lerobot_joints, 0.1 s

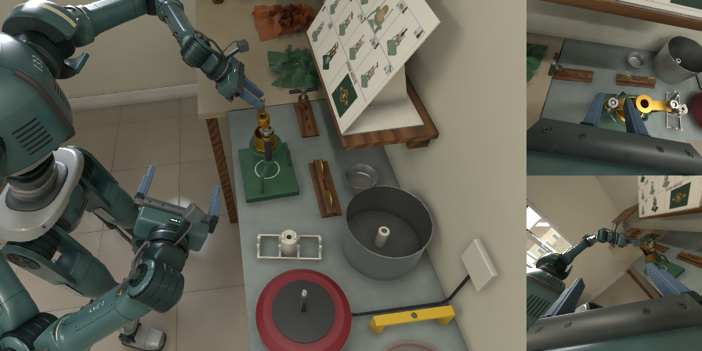R joints 40 37 -13 96 -58 85 -28, 455 -146 404, -8 98 -16, 90 0 -43, 110. L joints 77 59 -83 118 43 -72 -110, 533 255 256, 66 7 -75, 9 -100 0, 34. Torso joints 480. Base. Camera 676 -550 965, -11 61 -79, 99 11 -6
{"right_j1.pos": 39.9, "right_j2.pos": 36.9, "right_j3.pos": -13.2, "right_j4.pos": 95.8, "right_j5.pos": -58.1, "right_j6.pos": 85.4, "right_j7.pos": -27.5, "right_grip.pos": 100, "left_j1.pos": 76.9, "left_j2.pos": 59.5, "left_j3.pos": -83.1, "left_j4.pos": 118.1, "left_j5.pos": 43.2, "left_j6.pos": -72.5, "left_j7.pos": -109.9, "left_grip.pos": 31, "t1.pos": 480.1, "forward.pos": 0.0, "left.pos": 0.0, "turn_left.pos": 0.0}

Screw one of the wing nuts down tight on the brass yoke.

{"right_j1.pos": 39.9, "right_j2.pos": 36.9, "right_j3.pos": -13.2, "right_j4.pos": 95.8, "right_j5.pos": -58.1, "right_j6.pos": 85.4, "right_j7.pos": -27.5, "right_grip.pos": 100, "left_j1.pos": 80.3, "left_j2.pos": 61.3, "left_j3.pos": -83.0, "left_j4.pos": 122.2, "left_j5.pos": 46.2, "left_j6.pos": -75.4, "left_j7.pos": -109.3, "left_grip.pos": 31, "t1.pos": 479.9, "forward.pos": 0.0, "left.pos": 0.0, "turn_left.pos": 0.0}
